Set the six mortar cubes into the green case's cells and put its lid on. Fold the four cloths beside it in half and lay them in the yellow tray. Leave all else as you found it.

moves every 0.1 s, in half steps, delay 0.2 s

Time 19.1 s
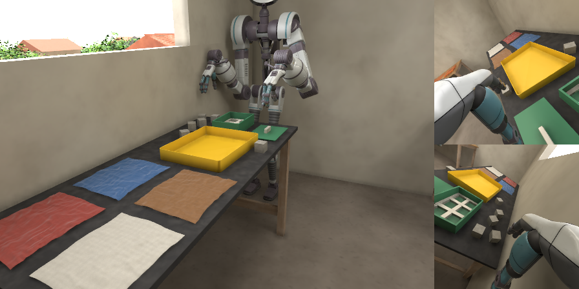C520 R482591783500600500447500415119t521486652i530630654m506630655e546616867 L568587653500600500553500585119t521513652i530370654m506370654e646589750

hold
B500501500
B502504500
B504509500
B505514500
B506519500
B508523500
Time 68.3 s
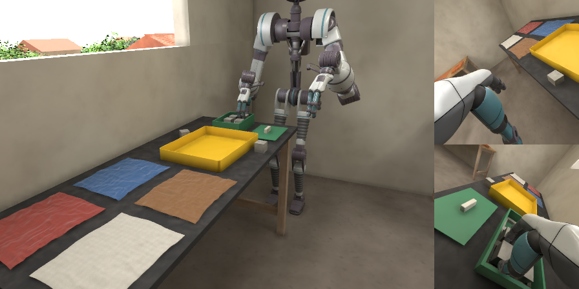C520 R538623719499600501455501411045t522526653i530591655m506591655e561611848 L611587597500600500553500585119t521513652i530370654m506370654e690589694

R498500498t500504499i500497499m500498499
R499500496t500499500i500501500m500501500
R499498496t499500500i499500500m501500500
R498496498t500501500i500501500m500501500
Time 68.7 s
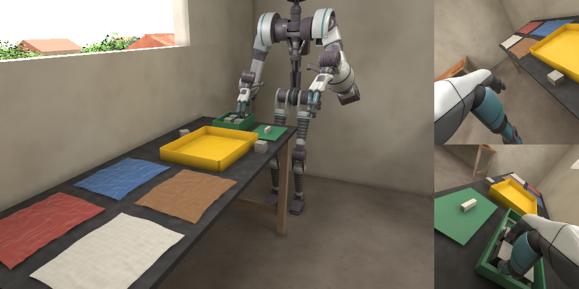C520 R538624719499600501455501411046t522525653i530591655m506592655e561611848 L612587597500600500553500585119t521513652i530370654m506370654e690589694

R498492498t500501500
R498486500t500498500i500503500m500503500
R500480500t500498500i500502500m500502500
R500474500t500495500i500504500m500505500
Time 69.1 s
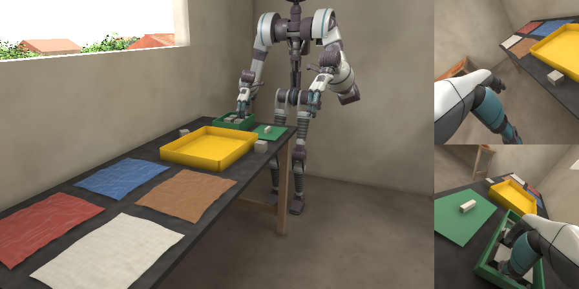C520 R538622718499600501455500411048t521524653i530592655m506593655e560611847 L612587597500600500553500585119t521513652i530370654m506370654e690589694

R500470500t500493500i500507500m500507500
R500480500t500493500i500507500
R500492500t500495500
hold
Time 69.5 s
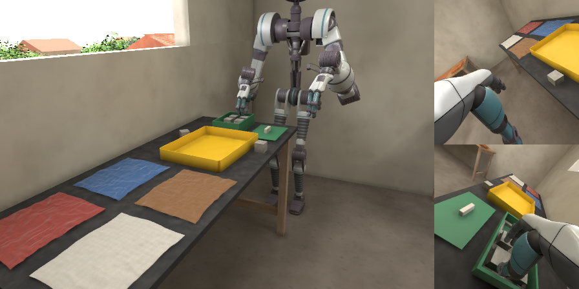C520 R538617718499600501455500411060t521518653i530598655m506599655e559611845 L612587597500600500553500585119t521513652i530370654m506370654e690589694

R500500500
R498498498i500499500
R487492491500504500500
R473482482500508500500i500500499
R455478471498512500500i500501500
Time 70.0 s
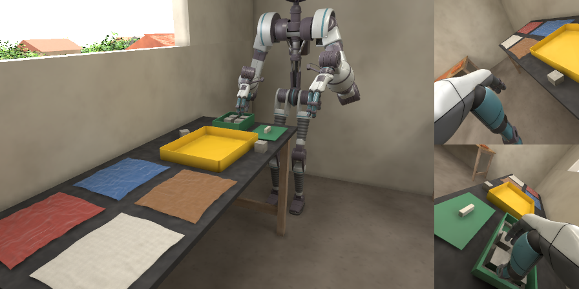C520 R538616718499600501455500411066t521515653i530601655m506601655e559611844 L612587597500600500553500585119t521513652i530370654m506370654e690589694

R438478461498516502500i500501500
R431486456500518502500
R430494454500518502500
R428498451498516502500
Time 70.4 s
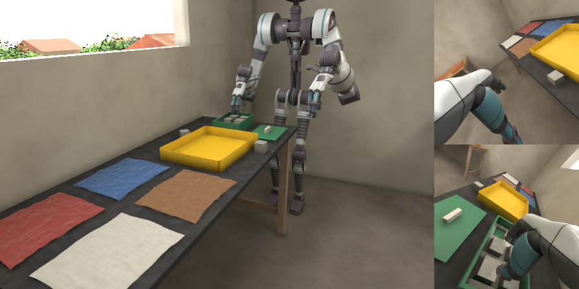C520 R529612713499600500447500415066t521515653i530601655m506601655e556612835 L612587597500600500553500585119t521513652i530370654m506370654e690589694

R428500451498516502500
R428498453498518502500
R428500453498518502500
R430500452497516504500
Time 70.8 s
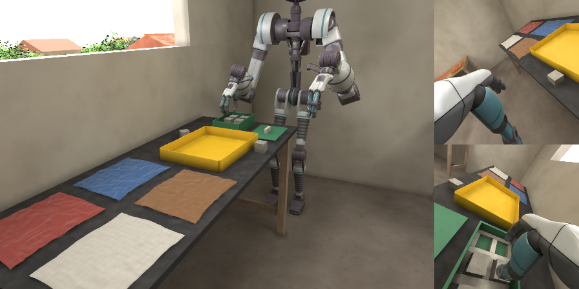C520 R515612704499600500438499421066t521515653i530601655m506601655e551611822 L612587597500600500553500585119t521513652i530370654m506370654e690589694

R430500452497516504500
R428500453497518504500
R428500453498518502500
R428500453498516502500
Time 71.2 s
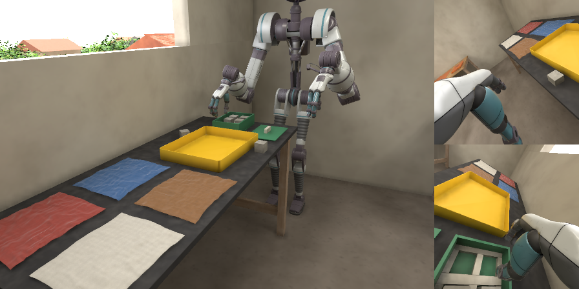C520 R498611692498600499428498431066t521515653i530601655m506601655e547608810 L612587597500600500553500585119t521513652i530370654m506370654e690589694

R428500453497516504500e472478448
R428500453497516504500e472476448
R428500451498516502500e470472447
R428498451498518502500e461466451
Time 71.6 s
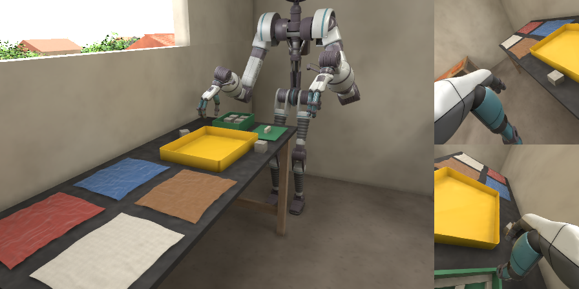C520 R482611682497600499420497440066t521515653i530601655m506601655e542604798 L612587597500600500553500585119t521513652i530370654m506370654e690589694

R428500453497518504500e449460459
R428502453497516504500e455460459
R428500453497516504500e469460449
R432502454497516504500e478460445
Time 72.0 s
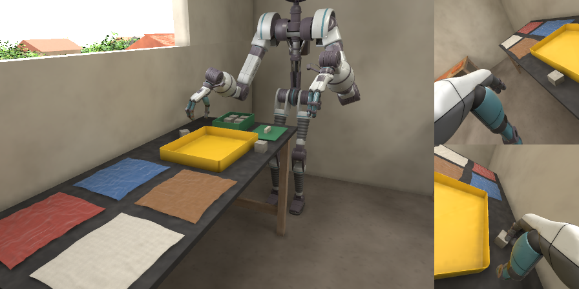C520 R469611673497600498414496450066t521515653i530601655m506601655e533597787 L612587597500600500553500585119t521513652i530370654m506370654e690589694

R439512457498516502500e483464450
R455534471500512502500
R473554482500506502500
R489564494
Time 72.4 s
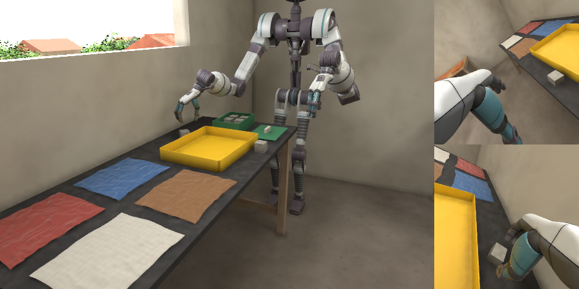C520 R454612664496600498408495460066t521515653i530601655m506601655e527588776 L611587597500600500553500585119t521513652i530370654m506370654e690589694

R496558499
R500548502
R500532500
R500518500
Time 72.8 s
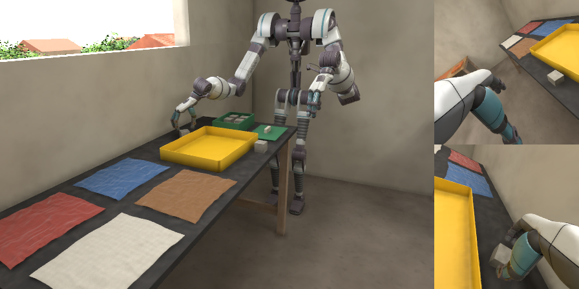C520 R448624660495600498407495464066t521515653i530601655m506601655e528587773 L611587597500600500553500585119t521513652i530370654m506370654e690589694

hold
hold
Rt500502500i500498500m500498500
Rt500505500i500495500m500495500
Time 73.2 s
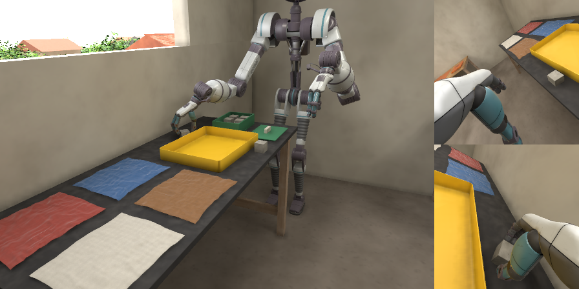C520 R448628660495600498407494464066t521515653i530601655m506601655e529588774 L612587597500600500553500585119t521513652i530370654m506370654e690589694

hold
Rt500502500i500499500m500499500
Rt500507499i500496499m500498499
Rt500499500i500499500m499499500
Rt500504500i500496500m500497500
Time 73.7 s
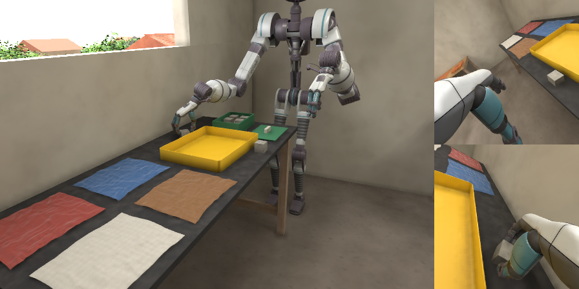C520 R448629660495600498407494464058t521519653i530597655m506597655e529588774 L612587597500600500553500585119t521513652i530370654m506370654e690589694

Rt501507500i500494500m500496500
Rt501515498i500490499m500494499
R502500500t501513498i500491499
Rt501514497i500489498m500492498
Ri500489498
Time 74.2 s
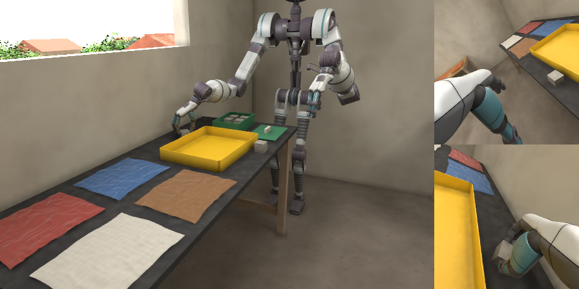C520 R448629660495600498407494464046t522527653i530592654m506593654e529588774 L612587597500600500553500585119t521513652i530370654m506370654e690589694

Ri500489498
Rm500493499
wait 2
R500484500
R500466500
R500442500
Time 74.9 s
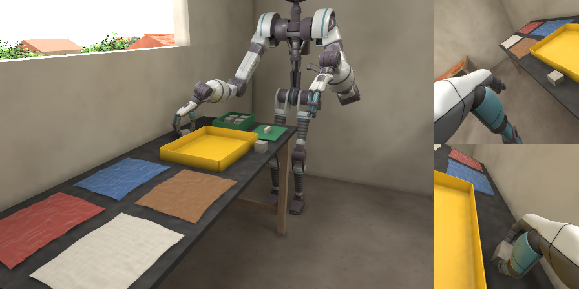C520 R449629660495600498407494464045t522526653i530591654m506591655e529588774 L612587597500600500553500585119t521513652i530370654m506370654e690589694

R500430500
R500424500
R504428503
R513440509500496500500
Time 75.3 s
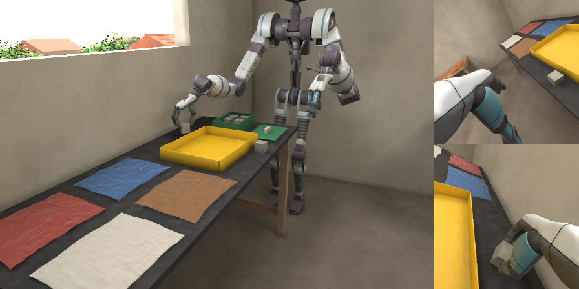C520 R448616660495600497407494464045t522526653i530591654m506591655e528587773 L611587597500600500553500585119t521513652i530370654m506370654e690589694

R525456517500490500500
R542476527500484500500
R554488535500480500500e504530552
R562496539500478500500
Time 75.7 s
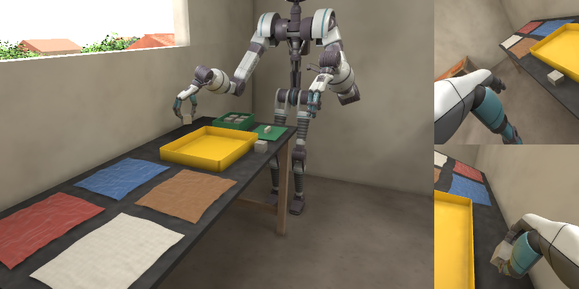C520 R452605663494600497409494460045t522526653i530591654m506591655e527587774 L611587597500600500553500585119t521513652i530370654m506370654e690589694

R561498541500476498500
R564500539502476498500
R564500539502476498500t500515497
R564500539500476498500
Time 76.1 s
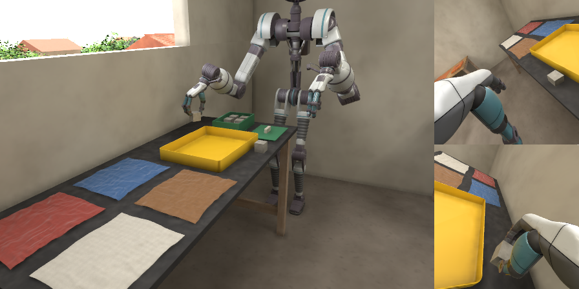C520 R463604670495600496415493447045t522526653i530591654m506591655e529594786 L611587597500600500553500585119t521513652i530370654m506370654e690589694

R561500541500478498500
R561500541500478498500
R563500541500476498500
R564500539500476498500
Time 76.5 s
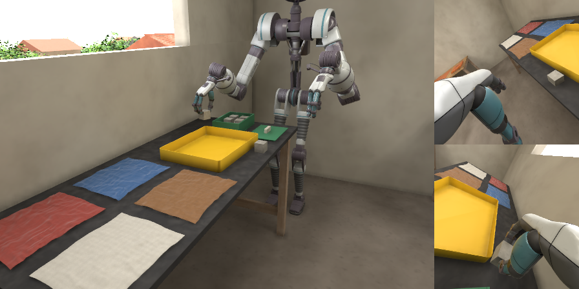C520 R479604679495600495427493432045t522526653i530591654m506591655e531599798 L611587597500600500553500585119t521513652i530370654m506370654e690589694

R564500539500476498500
R564500539500476500500e501508555
R562502539502476500500
R556506538502478498500
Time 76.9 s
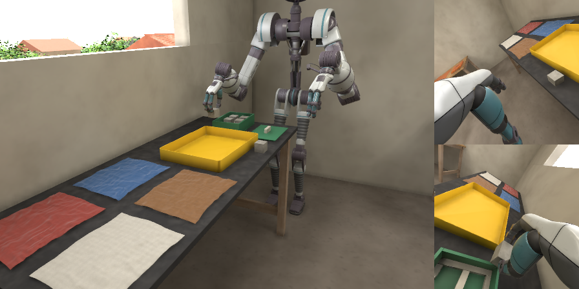C520 R490604686496600495438493422045t522526653i530591654m506591655e534603809 L611587597500600500553500585119t521513652i530370654m506370654e690589694

R551514532500482498500
R534532523500488498500
R520550512500492498500
R507554504
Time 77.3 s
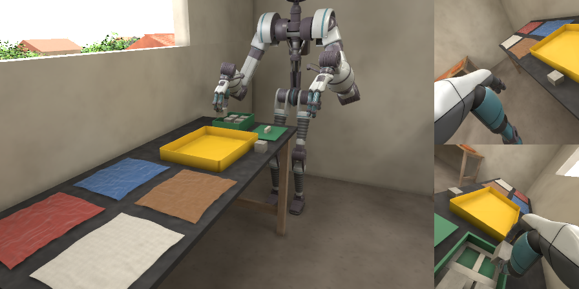C520 R503606694496600494451493413045t522526653i530591654m506591655e535604821 L611587597500600500553500585119t521513652i530370654m506370654e690589694

R502552500
R498538500
R500526500
R502512500
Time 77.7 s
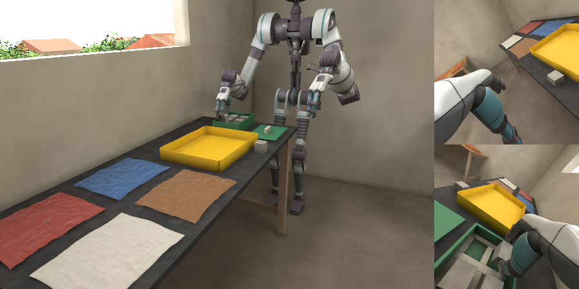C520 R505616695497600494454494411045t522526653i530591654m506591655e538606826 L611587597500600500553500585119t521513652i530370654m506370654e690589694

hold
R500498500
hold
hold
R500502500502500500500
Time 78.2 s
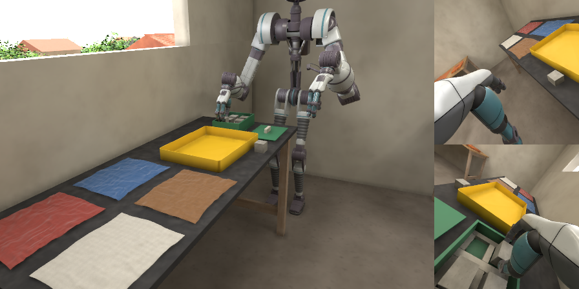C520 R505620695497600494454494411045t522526653i530591654m506591655e539606828 L612587597500600500553500585119t521513652i530370654m506370654e690589694

R502506500504500503500
R502506500
R500504500
R500504500
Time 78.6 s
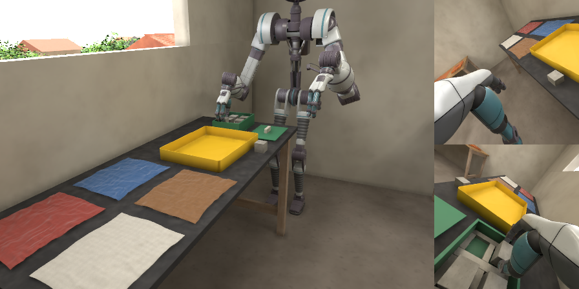C520 R505621695496600496454495411045t522526653i530591654m506591655e539606827 L611587597500600500553500585119t521513652i530370654m506370654e690589694

R500504500
R500506500
R500498500
R500496500
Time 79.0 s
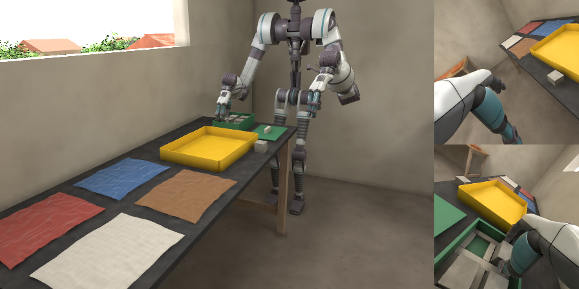C520 R505622695496600496454494411045t522526653i530591654m506591655e539606828 L612587597500600500553500585119t521513652i530370654m506370654e690589694

R498496498
hold
R500496500
hold
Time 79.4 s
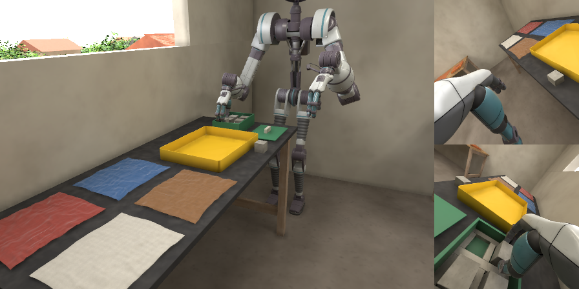C520 R505622695496600496454495411045t522526653i530591654m506591655e539607827 L611587597500600500553500585119t521513652i530370654m506370654e690589694

hold
R498496498
hold
R498498498
R500502500
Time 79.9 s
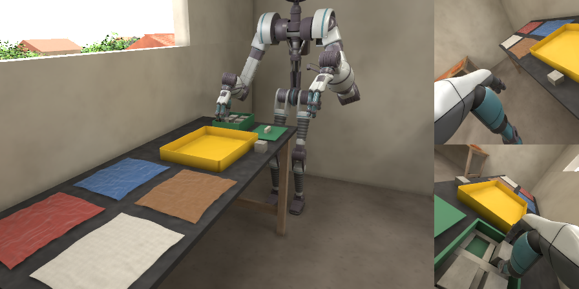C520 R505622695496600496454495411045t522526653i530591654m506591655e539606827 L611587597500600500553500585119t521513652i530370654m506370654e690589694

R500504500
R500506500
hold
R500504500
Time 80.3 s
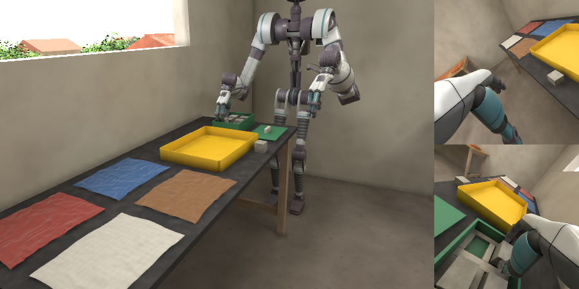C520 R505622695496600496454494411045t522525653i530591654m506591655e539606827 L612587597500600500553500585119t521513652i530370654m506370654e690589694

hold
hold
hold
hold
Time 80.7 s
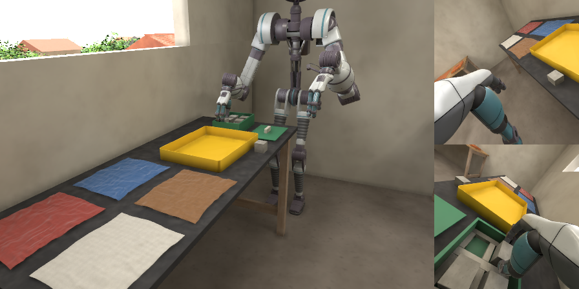C520 R505622695496600496454494411045t522525653i530591654m506591654e539606827 L612587597500600500553500585119t521513652i530370654m506370654e690589694

hold
R498498500
Rt500512498i500493499m500496499
R498496498t500504500i500498500m500499500
Rt500499500i500501500m500501500
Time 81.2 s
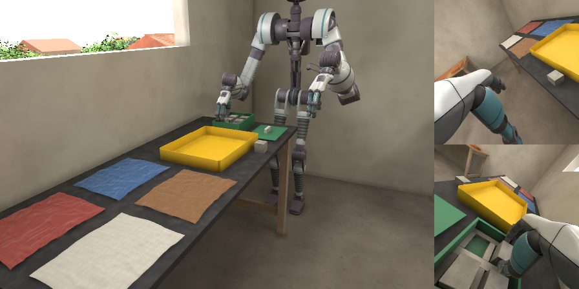C520 R505622695496600496454494411045t522525653i530591654m506591655e539606827 L612587597500600500553500585119t521513652i530370654m506370654e690589694

hold
Ri500501500m500501500
Rt500499500i500501500m500501500
Ri500502500m500502500
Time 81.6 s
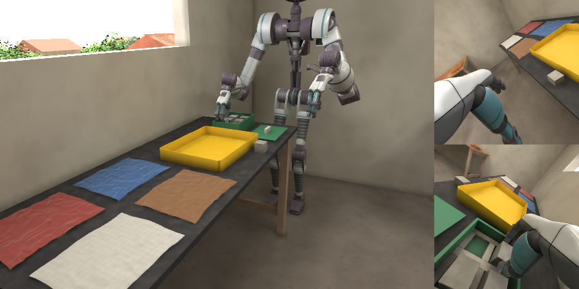C520 R505622695496600496454495411049t522523653i530592654m506592655e539606827 L611587597500600500553500585119t521513652i530370654m506370654e690589694

Rm500502500
Rm500502500
R500498500t500498500i500501500m500504500
R500494500t500499500i500500499m500503500
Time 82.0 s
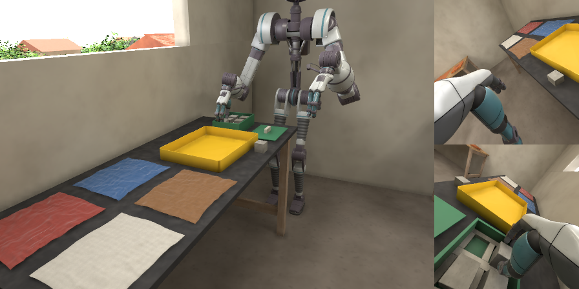C520 R505622695496600496454495411051t522523653i530594654m506593655e539606827 L612587597500600500553500585119t521513652i530370654m506370654e690589694

R500486500t500496500i500503500m500506500
R500480502t500498500i500501500m500501500
R500474500t500495500i500505501m500503500
R502472500t500495500i500505500m500503500
